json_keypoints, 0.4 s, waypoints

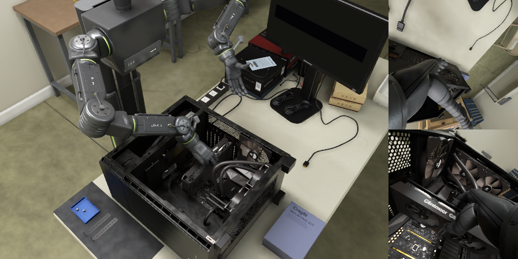R 548 -83 145, 0 23 -97, 100 1 1, 35, tips 12 14 104, 19 62 106, 5 62 105, -8 36 47, -18 35 42. L 520 178 361, 97 -22 0, 0 -1 100, 81, tips 12 31 89, 18 -110 89, 3 -111 91, -11 -111 88, -26 -105 70. Base. Camera 1055 -692 1169, -47 49 -73, 74 67 -2
{"right": {"points": [547.1, -110.4, 261.5, 520.0, -83.4, 144.5, 575.0, -83.0, 144.8], "thumb": [11.9, 14.3, 104.4], "index": [19.4, 61.8, 105.5], "middle": [4.8, 61.9, 105.2], "ring": [-8.2, 36.2, 47.2], "little": [-18.3, 35.2, 42.3]}, "left": {"points": [403.0, 204.8, 361.0, 520.0, 177.7, 411.0, 520.0, 178.6, 310.4], "thumb": [12.2, 31.3, 89.4], "index": [17.8, -110.4, 89.5], "middle": [3.5, -110.8, 90.7], "ring": [-10.8, -111.3, 87.9], "little": [-25.8, -105.1, 69.7]}, "base": [0.0, 0.0, 0.000]}

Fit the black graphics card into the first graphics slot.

{"right": {"points": [546.5, -110.3, 258.5, 527.0, -83.2, 141.5, 566.9, -82.9, 141.8], "thumb": [15.9, 48.2, 93.3], "index": [18.2, 46.8, 101.5], "middle": [4.5, 44.9, 98.3], "ring": [-8.2, 35.9, 47.2], "little": [-18.0, 35.3, 42.2]}, "left": {"points": [402.1, 205.0, 360.9, 519.2, 177.9, 410.9, 519.1, 178.7, 310.3], "thumb": [12.2, 30.9, 89.0], "index": [17.7, -110.7, 89.1], "middle": [3.4, -110.8, 90.5], "ring": [-10.9, -111.3, 87.9], "little": [-25.6, -104.6, 70.1]}}
